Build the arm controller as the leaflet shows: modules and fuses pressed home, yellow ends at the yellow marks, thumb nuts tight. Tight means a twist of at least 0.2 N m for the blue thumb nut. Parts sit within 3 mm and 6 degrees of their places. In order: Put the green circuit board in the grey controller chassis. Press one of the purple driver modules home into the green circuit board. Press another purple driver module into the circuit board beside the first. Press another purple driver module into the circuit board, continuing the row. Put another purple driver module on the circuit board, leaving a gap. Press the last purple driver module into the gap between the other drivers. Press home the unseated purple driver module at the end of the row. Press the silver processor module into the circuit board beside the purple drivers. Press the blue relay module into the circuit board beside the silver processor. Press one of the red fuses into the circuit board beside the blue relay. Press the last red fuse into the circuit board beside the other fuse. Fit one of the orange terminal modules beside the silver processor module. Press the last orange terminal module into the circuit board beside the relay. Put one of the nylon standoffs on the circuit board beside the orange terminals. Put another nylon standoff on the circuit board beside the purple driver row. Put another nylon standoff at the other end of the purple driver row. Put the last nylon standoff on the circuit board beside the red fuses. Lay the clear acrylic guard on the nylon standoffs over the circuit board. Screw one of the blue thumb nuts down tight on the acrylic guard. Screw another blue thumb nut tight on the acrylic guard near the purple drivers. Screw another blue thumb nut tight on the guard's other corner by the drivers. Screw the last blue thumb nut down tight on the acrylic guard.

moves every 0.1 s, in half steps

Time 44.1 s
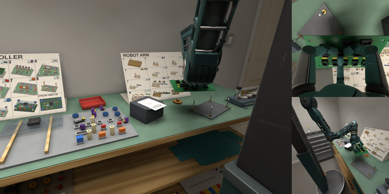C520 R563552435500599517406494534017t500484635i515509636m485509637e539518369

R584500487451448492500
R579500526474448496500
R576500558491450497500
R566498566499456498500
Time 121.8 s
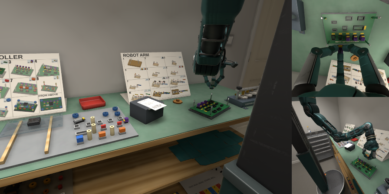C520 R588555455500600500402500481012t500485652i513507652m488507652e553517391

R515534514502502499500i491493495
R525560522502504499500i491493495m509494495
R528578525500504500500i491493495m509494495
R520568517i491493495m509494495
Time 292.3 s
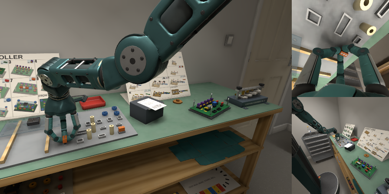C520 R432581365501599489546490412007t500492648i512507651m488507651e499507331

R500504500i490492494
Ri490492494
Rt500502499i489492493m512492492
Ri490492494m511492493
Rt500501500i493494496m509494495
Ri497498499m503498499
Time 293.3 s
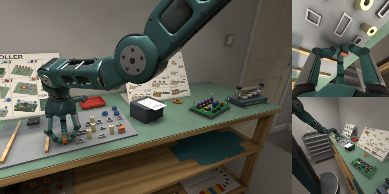C520 R432581365501599489546490412011t500490648i514508651m486508651e499507331

Rt500497500i503502500m497501500
hold
Rt500496501
Rt500494503i502501501m498501501
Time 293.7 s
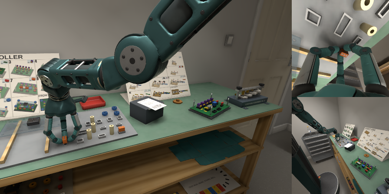C520 R432581365501599489546490412017t500487648i517510651m484509651e499507331

Rt500493503i502501501m498501501
Rt500494503m498501501
hold
Rt500497501
hold
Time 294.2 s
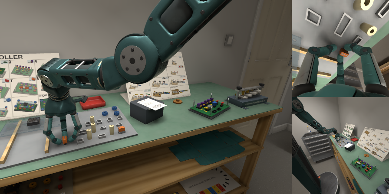C520 R432581365501599490546490412025t500480652i518510652m482510652e499507331

R500500502
R500492502t500498501
R500484500
R500474500
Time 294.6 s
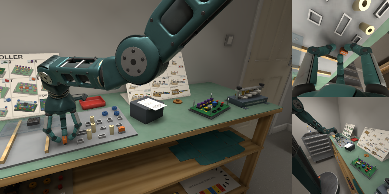C520 R431579365501599490546490412026t500478653i518511652m482510652e499507331

R500466500
R502462500
R502464500
R500470500
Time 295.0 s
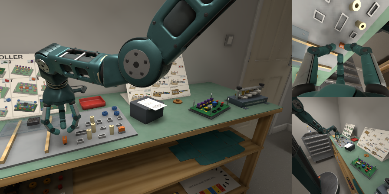C520 R432571365501599490546491412027t500477653i518511652m482510652e500508331

R500478500
R500488500
hold
hold
hold
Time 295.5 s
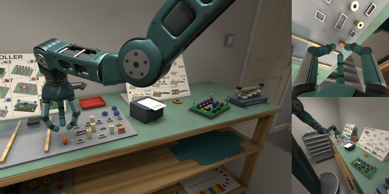C520 R432569365501599490546490412027t500477653i518511652m482510652e500508331

R501496496504488501500
R502494491511478502500
R504496487514474501500
R502498487514476501500
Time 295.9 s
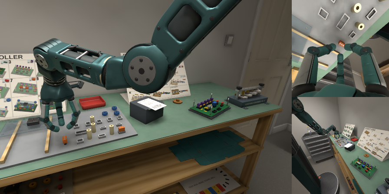C520 R432568364501600496557496418027t500477653i518511652m482510652e503511328

R501500492509486502500
hold
R500500500
hold
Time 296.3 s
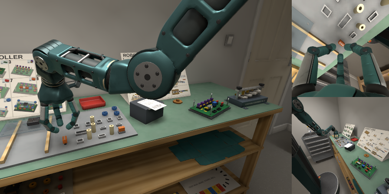C520 R432568363500600500562500422027t500477653i518511652m482510652e505513327

R502504500
R502522500500504500500
R502542500500510500500
R498544500500508500500
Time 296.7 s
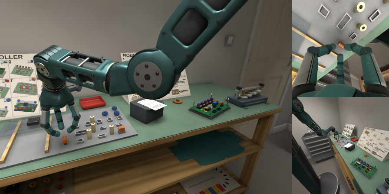C520 R432572363500600500559500419027t500477653i518511652m482510652e505513327

R498538500
R500528500
R500518500
hold
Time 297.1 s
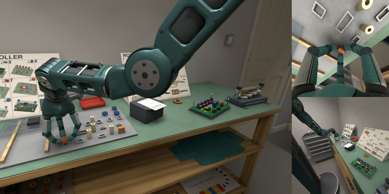C520 R432579363500600500558500419027t500477653i518511652m482510652e504512327

hold
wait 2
Rt500504499i498499500m502499500
Rt500506499i496498500m503498500
Rt500505500
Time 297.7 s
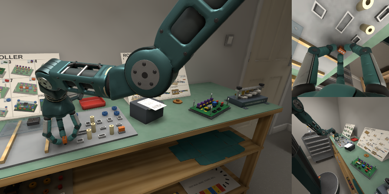C520 R432579363500600500558500419023t500481652i517510652m483510652e504512327

Rt500504500i496498500m504498500
Rt500504500i496498500m504498500
Rt500505500i496498500
R500494500t500502500i501500500m500500501
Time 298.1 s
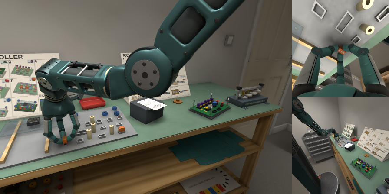C520 R432579363500600500558500419015t500485653i514508653m486508653e504512327

R500486500t500505497i492496496m507496496
R502474500t500510494i485491490m515491490
R504462501500502500500t500514492i479488486m521488486
R523442512500506500500t500512493i480489487m519489488
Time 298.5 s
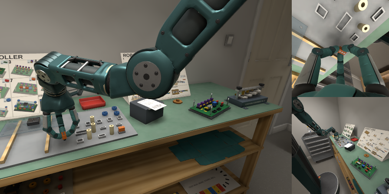C520 R432573363500600500558500418010t500488651i512507651m488507651e505513326

R549426525500512500500t500507497i487493493m513493493
R581424542498520500500i486492492m514493493
R608432555498526498500t500508496i483491491m516492491
R619454561500528498500t500511494i481490489m518491489
